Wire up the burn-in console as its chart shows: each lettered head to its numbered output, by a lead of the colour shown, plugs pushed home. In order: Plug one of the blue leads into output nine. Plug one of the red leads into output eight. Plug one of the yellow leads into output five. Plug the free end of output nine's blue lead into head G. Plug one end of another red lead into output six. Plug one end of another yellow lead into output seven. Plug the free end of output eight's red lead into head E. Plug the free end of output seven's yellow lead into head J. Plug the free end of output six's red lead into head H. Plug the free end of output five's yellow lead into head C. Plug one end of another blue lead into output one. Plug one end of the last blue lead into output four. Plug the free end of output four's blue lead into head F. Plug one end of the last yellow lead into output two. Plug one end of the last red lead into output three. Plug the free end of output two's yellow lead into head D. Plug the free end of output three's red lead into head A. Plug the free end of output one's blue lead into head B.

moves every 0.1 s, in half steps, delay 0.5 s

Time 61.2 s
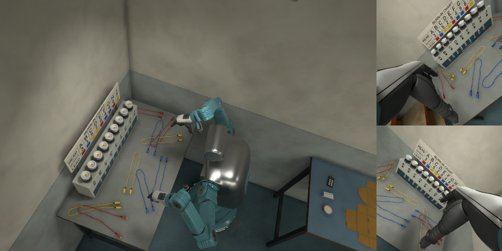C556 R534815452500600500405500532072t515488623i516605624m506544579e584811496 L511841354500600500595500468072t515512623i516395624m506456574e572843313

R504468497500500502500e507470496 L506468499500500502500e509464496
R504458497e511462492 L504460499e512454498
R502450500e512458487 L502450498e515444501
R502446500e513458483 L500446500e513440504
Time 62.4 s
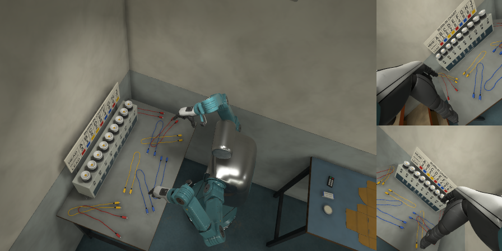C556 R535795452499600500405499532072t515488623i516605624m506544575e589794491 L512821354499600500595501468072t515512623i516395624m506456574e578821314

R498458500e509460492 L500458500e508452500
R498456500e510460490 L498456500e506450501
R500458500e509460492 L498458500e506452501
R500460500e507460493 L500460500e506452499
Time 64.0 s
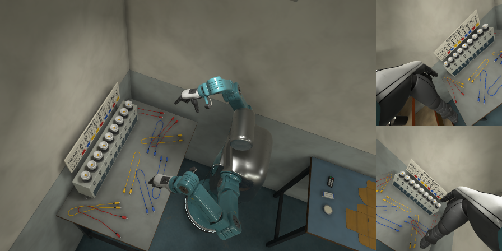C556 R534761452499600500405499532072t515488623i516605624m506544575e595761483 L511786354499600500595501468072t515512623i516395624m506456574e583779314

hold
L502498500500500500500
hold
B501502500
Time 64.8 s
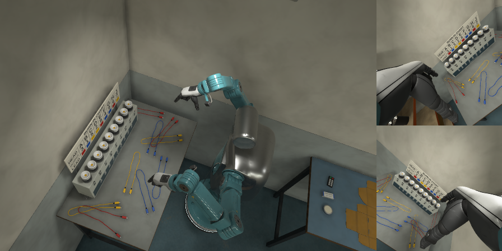C556 R534758452500600500405500532072t515488623i516605624m506544575e595757484 L511784354500600500595500468072t515512623i516395624m506456574e583776314

B534544502
B536548502
B537549502
B537549502
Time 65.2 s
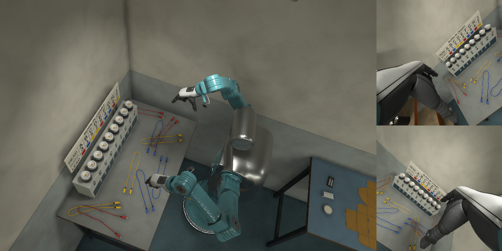C556 R527758447500600500405500531072t515488623i516605624m506544575e588757479 L504783349499600500595501469072t515512623i516395624m506456574e576776308

B535545502
B530540501
B524532501
B517523501
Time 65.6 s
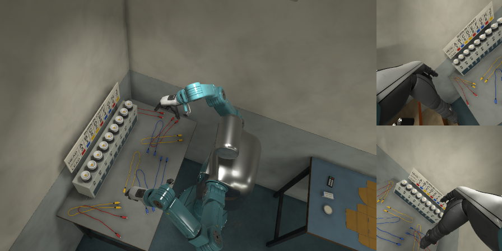C556 R502758429500600500405500531072t515488623i516605624m506544575e566757464 L480784331500600500595500469072t515512623i516395624m506456574e555776293

B510512501
hold
hold
hold
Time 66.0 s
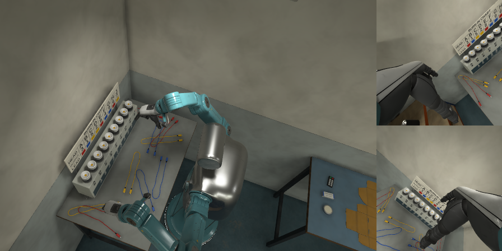C556 R486758418500600500405500530072t515488623i516605624m506544575e547757451 L464784320500600500595500470072t515512623i516395624m506456574e537776280

R500500498 L500500498
hold
hold
hold
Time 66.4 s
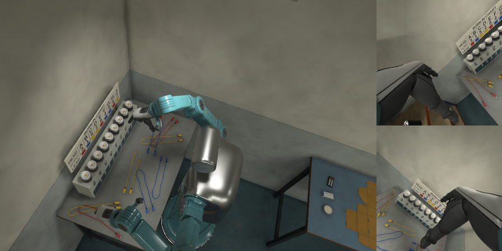C556 R483758416500600500405500530072t515488623i516605624m506544575e544757449 L461784318500600500595500470072t515512623i516395624m506456574e534776278

hold
hold
hold
R492500501494498501500t500502501i500498501 L504504509504504499500t500498501i500502501
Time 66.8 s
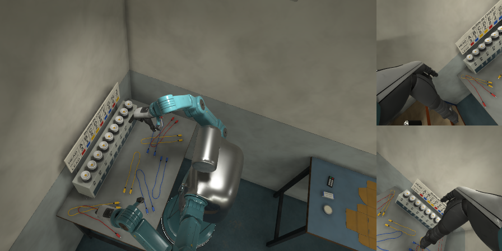C556 R483758416500600500405500530072t515488623i516605624m506544575e544757449 L461784318500600500595500470072t515512623i516395624m506456574e534776278

R483500505488494502500t500507501i499493501 L510508521509510496500t500493501i499507501
R468504512479490506500t500512501i499489501e496504545 L523514538517520495500t500488501i500511501
R457506520467486510500t500513501i500488501e493508574 L536526550523528494500t500487501i500512501
R453504531456484514500t500510500i500487500 L545542545528534495500t500490500i500513500
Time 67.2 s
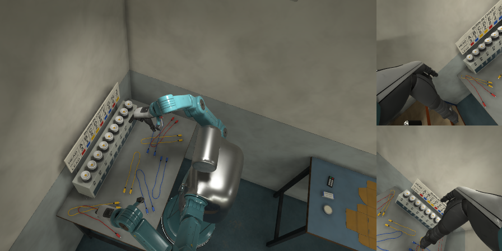C556 R483758416500600500405500530072t515488623i516605624m506544575e544757449 L461784318500600500595500469072t515512623i516395624m506456574e534776278

R452500537450484517500t500505499i500488500 L544558529530534499500t500495499i500513500
R454500539446488516500t500503498i500489500 L528578509525530504500t500497498i500512500
R459502540444492514500t500508500i500488500 L510592498520522507500t500492500i500512500
R464500545443496512500t500512500i500488500 L488604500512514510500t500488500i500512500
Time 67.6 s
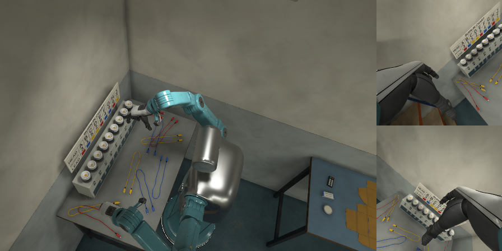C556 R476759418496598481402500522052t515501626i515592625m506544575e543758457 L467788326504599513589502455052t515499626i515408625m506456574e533781275

R467498553443498512500t500511500i500488500 L472610505506508513500t500489500i500512500e441672531
R471502554443500508500t500510500i500495500 L462614513500502512500t500490500i500505500e466642539
R475506553442502505500t500509500i500495500 L459616520496498511500t500490500i500505500e492612534
R480508555442504505500t500510500 L459612532494496509500t500490500e503588530
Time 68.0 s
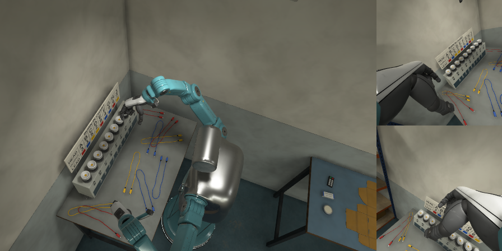C556 R467759424489586450401496515041t515506624i515579625m506544575e539767479 L472802329505596527580513441040t515494624i515421625m506456574e525811267

R482508558442504503500t500502499i500494499m500500499 L459610542493496507500t500498499i500505499
R486512559443504500500t501513497i502483496m500500497 L463604554493496507500t501487497i502516496m500500498
R488516555442504496500t500503500i500499500m500499500 L468602561493494507500t500497500i499500500m501500500
R490518555444504494500t500508499i500495499m500500499 L476598567495492505500t500493499i500504499m500500499
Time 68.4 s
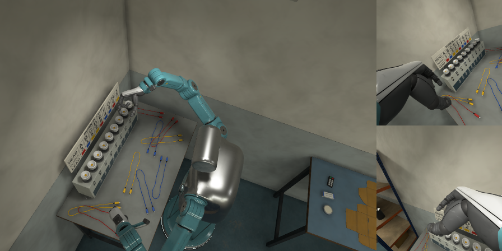C556 R461758433484558420402496517023t515519625i515569626m506544575e539781496 L465826332497595530576521439022t515481625i516431626m506457574e517842275

R490520557444502492500t499498501i499509502m500500502 L483596572496490503500t499502501i498492502m500500501
R492524558444502492500m500500501 L494592576498488500500i499495501e499548537
R492526556443502490500e526558530 L502588579500486498500e498556545
R494528554445502488500e527554526 L512586579503482495500e503558552
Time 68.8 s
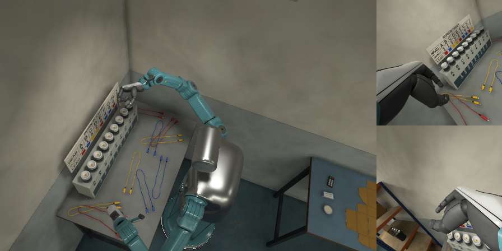C556 R457759445481520404402504521006t516529623i516558624m506544573e541797508 L457848342491596525577522441006t516470623i517442624m506457573e519855280

R494530554445502486500 L522586575504478491500i500499500e514562556
R494534556445502486500 L533586569508472486500
R494536556446502485500 L542586563511468482500
R494540554446502483500 L546582551512466479500
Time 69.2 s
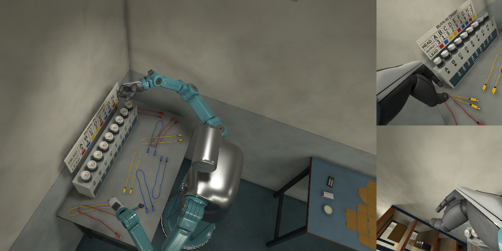C556 R455762458478477405404520517012t515528624i515566625m506543574e546811515 L455870360490597522583521448011t515472624i515434625m506456574e519865287

R493542550446502483500 L545572534512466479500
R493546550446502483500 L534550520509474484500
R493548552446502483500 L523530512506484489500
R492552554446502483500 L511514506
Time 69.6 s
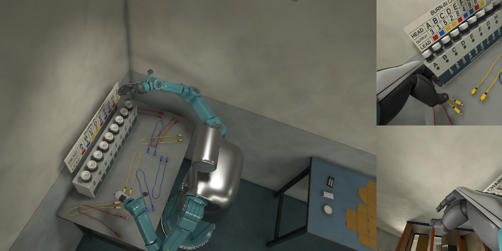C556 R454768470472445421407536508012t515528624i515566625m506543574e551822519 L463888374496596527594514467012t515472624i515434625m506456574e524878299

R491556552444502484500
R493560550444502484500 L500500500500500500500
R494562546446502483500
R495568548446504481500
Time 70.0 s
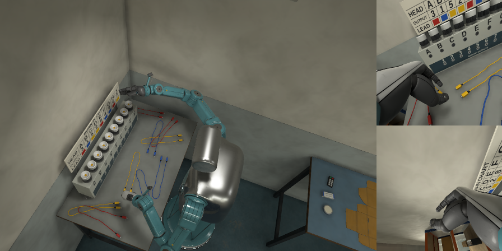C556 R452776481464425445411546495012t515528624i515566625m506543574e556832520 L469897378500595532598505483012t515472624i515434625m506456574e533886307

R496572547446504481500
R498576545446504483500
R499572539450504485500
R498548525468504490500
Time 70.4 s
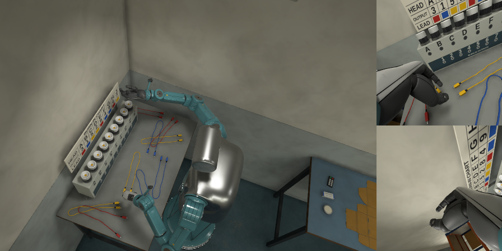C556 R450790494452414482418551474012t515528624i515566625m506543574e560842519 L469897378501594533599505484012t515472624i515434625m506456574e534886307

hold
hold
hold
hold
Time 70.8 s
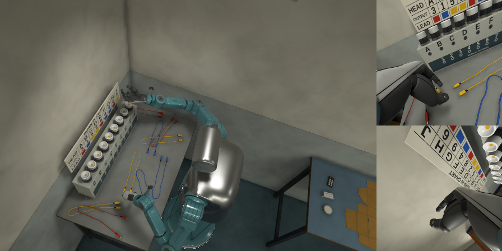C556 R449803504443419512423549459012t515528624i515566625m506543574e564851517 L469897378501594533599505484012t515472624i515434625m506456574e534886307

R503534514479502494500
R503570528457506486500
R506592531446508483500
R510592531446510483500
R513596524446510483500
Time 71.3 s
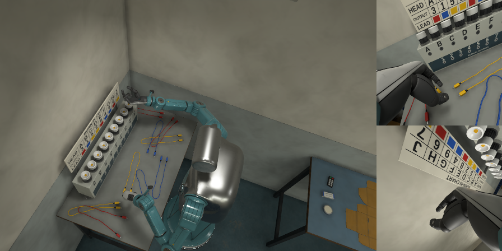C556 R449806505442421517423548457012t515528624i515566625m506543574e564852517 L469897378501594533599505484012t515472624i515434625m506456574e534886307

R516594519446510483500
R517596513446512485500
R520596511446512485500
R523598506446514483500
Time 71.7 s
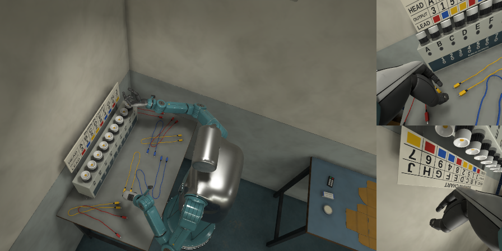C556 R450821511436435541425540447012t515528624i515566625m506543574e568859514 L469897378501594533599505484012t515472624i515434625m506456574e534886307

R529596501446514483500
R531596494446516485500
R532592488447516487500e517542460
R533590482447518487500
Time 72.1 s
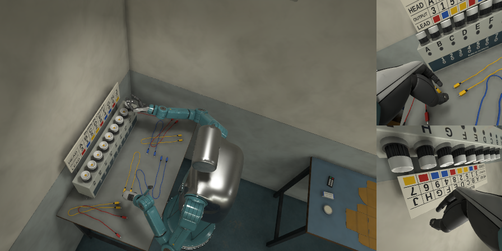C556 R454845516435468569424525439012t515528624i515566625m506543574e572867510 L469897378501594533599505484012t515472624i515434625m506456574e534886307

R536588475446518485500
R540584472448518485500
R543582468449520487500
R544574461449520487500
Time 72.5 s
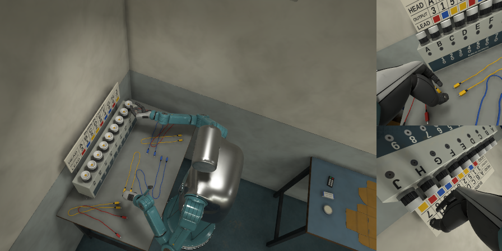C556 R460863516440500580420512440012t515528624i515566625m506543574e577874503 L469897378501594533599505484012t515472624i515434625m506456574e534886307

R541564456449520489500
R540556452449522489500
R541554448447524489500
R543548445449524489500
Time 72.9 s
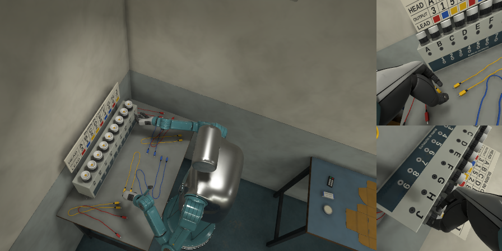C556 R468883511452536580414498449012t515528624i515566625m506543574e580882495 L469897378501594533599505484012t515472624i515434625m506456574e534886307

R542542443450524491500
R538528442450524493500
R532514441450526495500
R530506442450526495500
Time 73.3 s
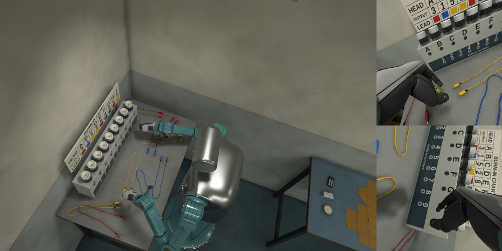C556 R478898501468568566407490466012t515528624i515566625m506543574e583888485 L469897378501595533599505484012t515472624i515434625m506456574e534886307

R530504444451528497500e504508469
R527494448451528499500e507504482
R522484455451528501500e505502493
R517472460452530503500e504500501
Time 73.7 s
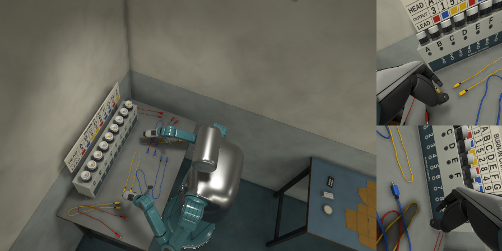C556 R487906486483591538401486490012t515528624i515566625m506543574e585892474 L469897378501595533599505484012t515472624i515434625m506456574e534886307

R517468468454532504500e506498511
R514468475458530506500e507498507
R513474481464526505500e507502493
R510482488474518503500e504502491
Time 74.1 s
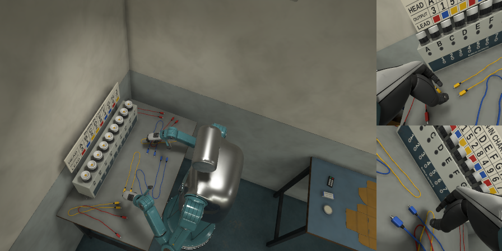C556 R493906475488599510402487512012t515528624i515566625m506543574e587893468 L469897378501595533599505484012t515472624i515434625m506456574e534886307

R507488493484510501500e504500497
Re501498504
R502498500498502500500
R500500500
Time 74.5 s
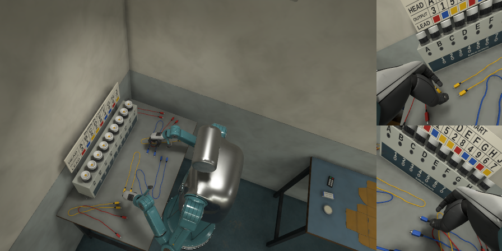C556 R496899467483596479408492539012t515528624i515566625m506543574e588893469 L469897378501594533599505484012t515472624i515434625m506456574e534886307

hold
hold
E496508
E487528
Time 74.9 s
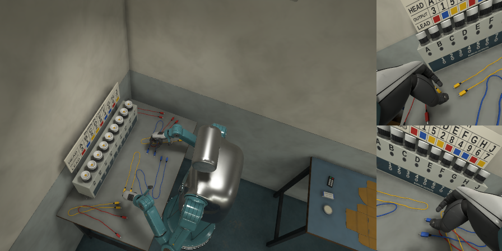C556 R497897466482594473410495544012t515528624i515566625m506543574e589893469 L469897378501595533599505484012t515472624i515434625m506456574e534886307

E477552
E472563
E477552
hold
hold
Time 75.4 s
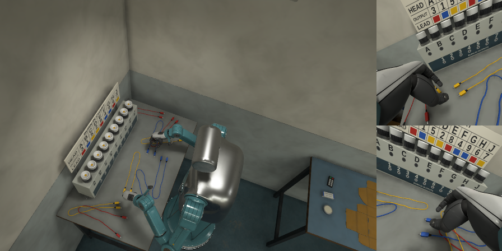C556 R497897466481594473410495544012t515528624i515566625m506543574e589893469 L469897378501595533599505484012t515472624i515434625m506456574e534886307

hold
hold
hold
hold
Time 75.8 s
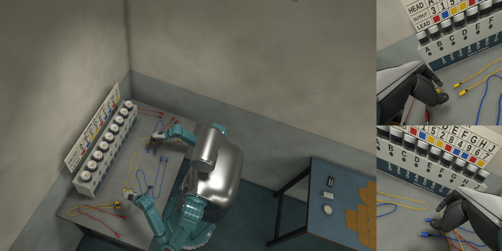C556 R497897466481594473410495544012t515528624i515566625m506543574e589893469 L469897378501594533599505484012t515472624i515434625m506456574e534886307

R499502503
R494512514494496502500
R488524529485492505500
R482536543471484509500
R481542552460478513500
R478544557452476513500
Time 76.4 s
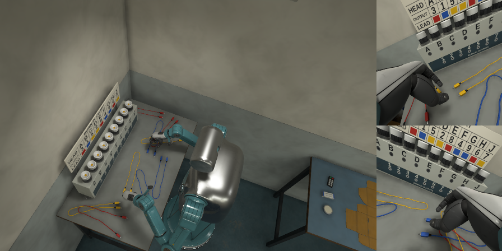C556 R497897466481594473410495544012t515528624i515566625m506543574e589893469 L469897378501594533599505484012t515472624i515434625m506456574e534886307

R477546560449476512500
R478546555451478509500e453486536
R479544546454480508500
R482538531466486506500
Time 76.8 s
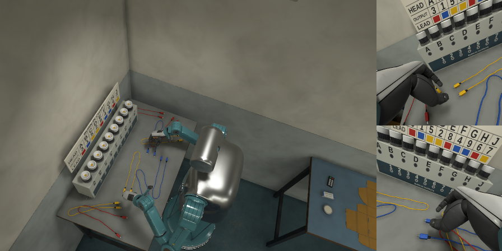C556 R494903472481589458407497536012t515528624i515566625m506543574e591891475 L469897378501594533599505484012t515472624i515434625m506456574e534886307

R489530518480492504500
R494522506492496501500
R498514501
hold
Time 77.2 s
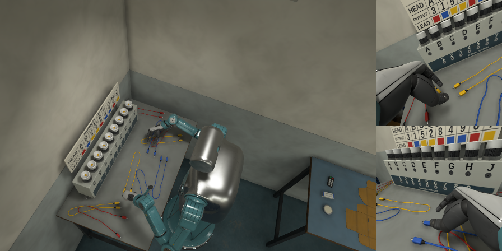C556 R489913484486563424402500519012t515528624i515566625m506543574e583888483 L469897378501595533599505484012t515472624i515434625m506456574e534886307

hold
hold
R495512478
R493524458
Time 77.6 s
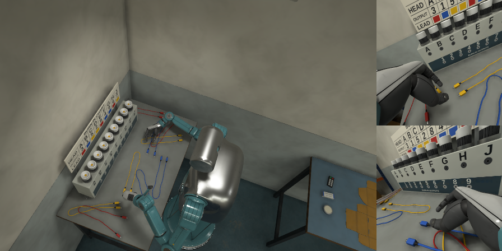C556 R488917486488556418401500514012t515528624i515566625m506543574e577887485 L469897378501595533599505484012t515472624i515434625m506456574e534886307

R491534446500498500500
R492538448t500502500i500497500
R493538458t500505500i500495500
R495530472i500495500
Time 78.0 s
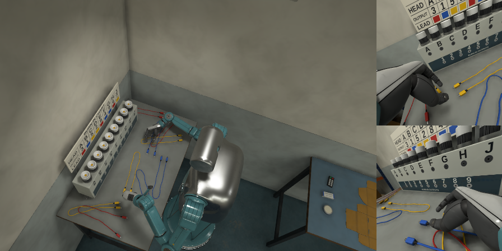C556 R488917485488556418401500515012t515528624i515566625m506543574e578887484 L469897378501594533599505484012t515472624i515434625m506456574e534886307

R498516486t500504500i500494500
Rt500503500i500494500
Rt500503500i501494500
R500500500t500499500i500498499
